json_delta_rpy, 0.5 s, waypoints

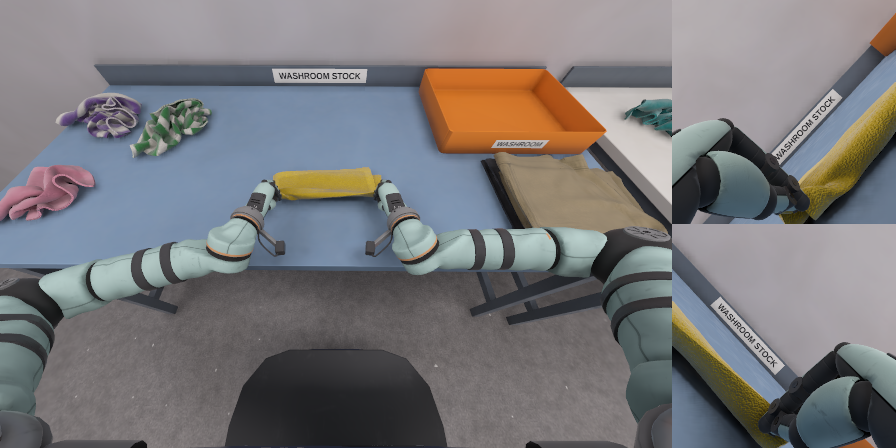R 539 -103 833, 63 11 -77, 75 13 64, 0, tips 10 38 103, 17 33 102, 2 47 107. L 539 146 833, 63 -12 -77, -75 13 -64, 0, tips 10 -39 104, 17 -32 101, 3 -46 108. Base. Head 0 46. Camera 183 0 1274, 53 0 -85, 0 -100 0

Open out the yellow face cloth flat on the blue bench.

{"right": {"position": {"x": -8.8, "y": -0.2, "z": -5.8}, "thumb": {"thumb_x": 8.1, "thumb_y": 32.3, "thumb_z": -21.7}, "index": {"index_x": -3.0, "index_y": -17.6, "index_z": -12.3}, "middle": {"middle_x": 2.4, "middle_y": -17.2, "middle_z": -9.2}}, "left": {"position": {"x": -9.1, "y": 0.8, "z": -5.7}, "rotation": {"roll": 0.0, "pitch": 0.1, "yaw": 0.0}, "thumb": {"thumb_x": 9.0, "thumb_y": -37.2, "thumb_z": -24.3}, "index": {"index_x": -3.1, "index_y": 17.4, "index_z": -12.3}, "middle": {"middle_x": 0.8, "middle_y": 18.7, "middle_z": -10.6}}}
